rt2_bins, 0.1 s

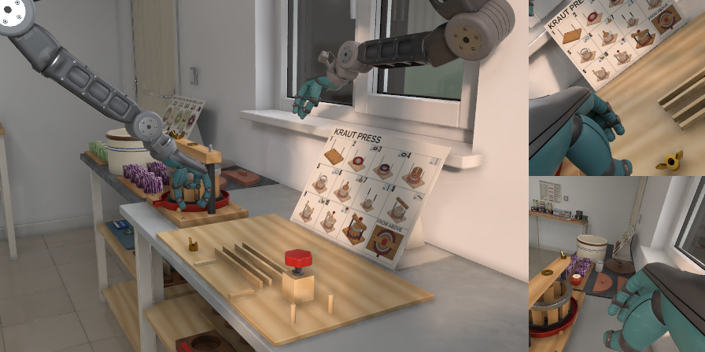R 399 -67 312, -3 45 -89, 87 45 20, 20, tips 15 29 124, 23 64 125, 6 64 126, -10 40 66. L 137 164 115, 1 1 -100, -63 78 0, 33, tips 15 -23 124, 24 -71 125, 6 -71 125, -10 -40 66. Base. Camera -1045 -234 466, 96 18 -22, 18 -98 0

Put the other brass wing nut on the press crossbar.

0 128 128 128 128 128 128 202 128 128 128 128 128 128 128 128 128 128 128 128 118 125 117 128 128 130 168 128 128 128 128 128 128 128 128 128 128 128 128 128 128 128
